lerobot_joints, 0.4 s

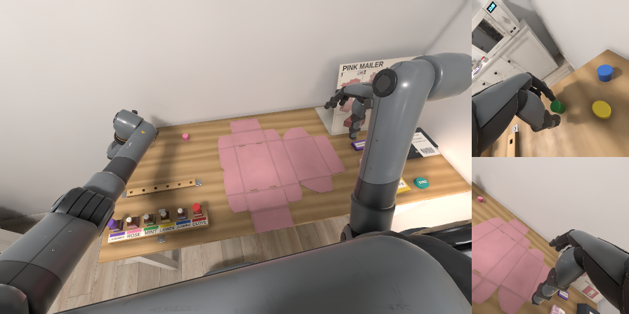R joints 6 16 23 138 25 -111 -2, 436 -382 321, 0 0 -100, 100 0 0, 96, tips 17 -13 122, 29 106 123, 6 107 125, -18 107 121. L joints 43 15 -28 39 5 -85 113, 649 319 33, 0 -10 -99, 4 -99 10, 17, tips 17 -23 124, 26 -69 125, 6 -44 75, -13 -40 67. Torso joints 770. Base. Camera 120 -15 712, 54 -12 -83, -21 -98 0
{"right_j1.pos": 6.2, "right_j2.pos": 15.6, "right_j3.pos": 23.5, "right_j4.pos": 138.2, "right_j5.pos": 25.5, "right_j6.pos": -111.0, "right_j7.pos": -2.3, "right_grip.pos": 100, "right_thumb_x.pos": 16.9, "right_thumb_y.pos": -12.7, "right_thumb_z.pos": 121.9, "right_index_x.pos": 29.1, "right_index_y.pos": 106.0, "right_index_z.pos": 123.5, "right_middle_x.pos": 5.6, "right_middle_y.pos": 107.0, "right_middle_z.pos": 124.6, "right_ring_x.pos": -18.0, "right_ring_y.pos": 106.8, "right_ring_z.pos": 121.1, "left_j1.pos": 43.0, "left_j2.pos": 14.9, "left_j3.pos": -28.1, "left_j4.pos": 38.6, "left_j5.pos": 4.9, "left_j6.pos": -85.4, "left_j7.pos": 113.1, "left_grip.pos": 17, "left_thumb_x.pos": 17.0, "left_thumb_y.pos": -23.3, "left_thumb_z.pos": 123.6, "left_index_x.pos": 25.5, "left_index_y.pos": -69.1, "left_index_z.pos": 124.9, "left_middle_x.pos": 5.6, "left_middle_y.pos": -43.9, "left_middle_z.pos": 74.6, "left_ring_x.pos": -13.1, "left_ring_y.pos": -40.5, "left_ring_z.pos": 66.6, "t1.pos": 769.7, "forward.pos": 0.0, "left.pos": 0.0, "turn_left.pos": 0.0}

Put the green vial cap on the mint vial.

{"right_j1.pos": 6.2, "right_j2.pos": 15.7, "right_j3.pos": 23.5, "right_j4.pos": 138.0, "right_j5.pos": 25.5, "right_j6.pos": -111.0, "right_j7.pos": -2.3, "right_grip.pos": 100, "right_thumb_x.pos": 16.8, "right_thumb_y.pos": -12.7, "right_thumb_z.pos": 121.9, "right_index_x.pos": 29.1, "right_index_y.pos": 105.9, "right_index_z.pos": 123.5, "right_middle_x.pos": 5.6, "right_middle_y.pos": 107.0, "right_middle_z.pos": 124.6, "right_ring_x.pos": -18.0, "right_ring_y.pos": 106.8, "right_ring_z.pos": 121.1, "left_j1.pos": 44.8, "left_j2.pos": 14.0, "left_j3.pos": -29.0, "left_j4.pos": 34.0, "left_j5.pos": 5.5, "left_j6.pos": -82.7, "left_j7.pos": 113.5, "left_grip.pos": 8, "left_thumb_x.pos": 17.0, "left_thumb_y.pos": -28.6, "left_thumb_z.pos": 123.6, "left_index_x.pos": 25.4, "left_index_y.pos": -62.7, "left_index_z.pos": 124.8, "left_middle_x.pos": 5.6, "left_middle_y.pos": -43.8, "left_middle_z.pos": 73.9, "left_ring_x.pos": -13.2, "left_ring_y.pos": -40.4, "left_ring_z.pos": 66.7, "t1.pos": 769.7, "forward.pos": 0.0, "left.pos": 0.0, "turn_left.pos": 0.0}
